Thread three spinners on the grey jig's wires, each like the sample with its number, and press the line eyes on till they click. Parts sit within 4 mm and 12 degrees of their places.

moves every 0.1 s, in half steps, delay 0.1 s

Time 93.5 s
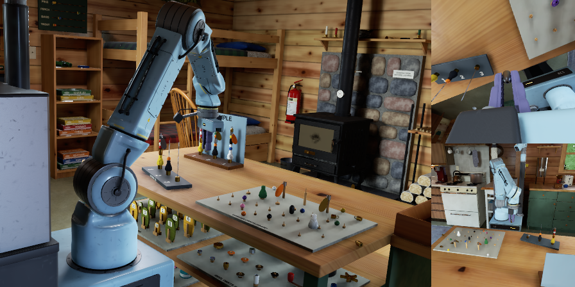C511 R495572598500600500544500410013e478485526

R421482594e487524565
R421484594501500498500e484528570
R423486591
R431488582
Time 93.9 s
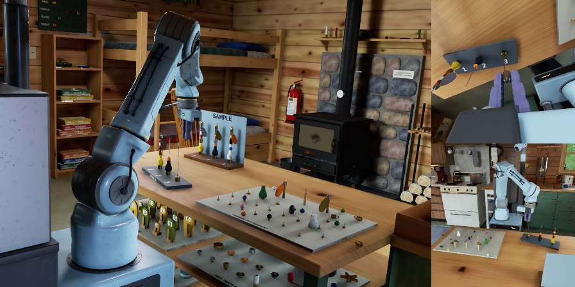C511 R478568619500600500544500410013e476490540

R443492568
R454496554
R470498536
R483500523
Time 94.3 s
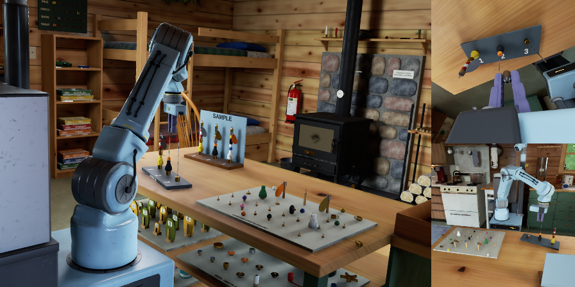C511 R466567632500600500544500410013e471497552

R494500510
hold
hold
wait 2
R498506499
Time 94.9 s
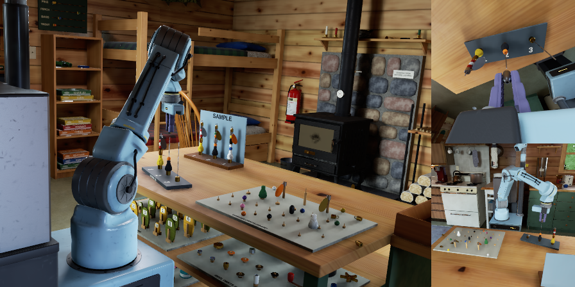C511 R465567634500600500544500410013e470498555

R498512499
R500512500
R502508501
R500508500
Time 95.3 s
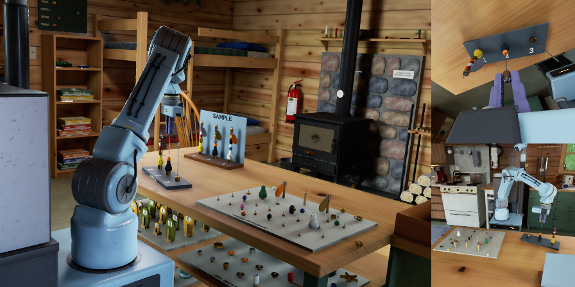C511 R465569634500600500544500410013e470498555

R500512500
R500520500
R500528500
R500540500
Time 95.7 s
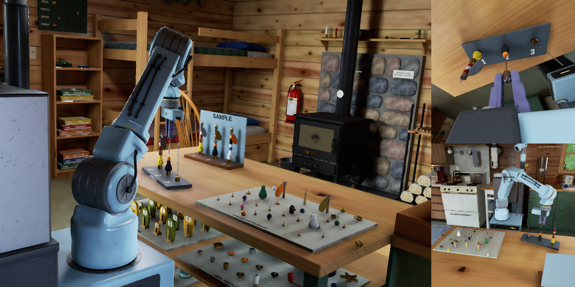C511 R465572634500600500544500410013e470499556

R500546500
R500550500
R498546499e514516511
R498536499
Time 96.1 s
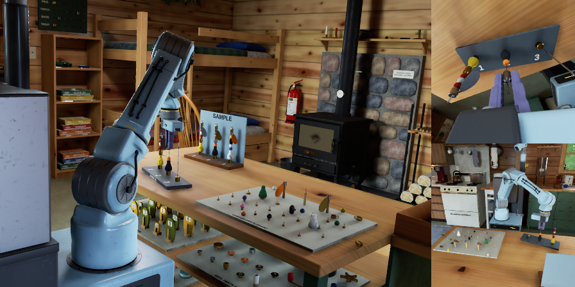C511 R465582634500600500544500410013e471502558

R500522500
R500512500
hold
hold
